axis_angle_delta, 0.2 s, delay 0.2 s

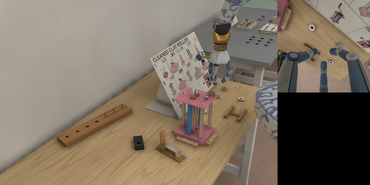R 467 88 138, -1 1 -100, 58 -82 -2, 37, tips 0 -27 146, 23 13 146, -23 13 146. Base. Camera -532 914 785, 80 -35 -48, -42 -91 -5

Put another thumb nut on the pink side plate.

position: 4.6 -4.4 -5.1; rotation: 0.00 -0.04 1.00 16.1; gripper: 3.7; thumb: 0.0 0.0 0.0; index: -0.1 0.0 0.0; middle: 0.1 0.0 0.0
base: 0.0 0.0 0.0
